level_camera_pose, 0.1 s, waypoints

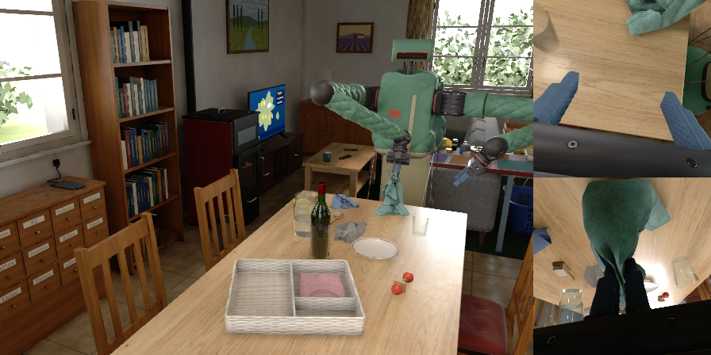R 635 648 2103, -25 82 -52, 93 5 -36, 8. L 843 595 1867, -56 79 26, 43 0 90, 90. Base. Camera 811, 0 30 95, 100 0 0
R659662776475582448593505464008 L711649717444579526543500590090 B500500500

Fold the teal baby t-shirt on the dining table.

R660666778475582448593505463006
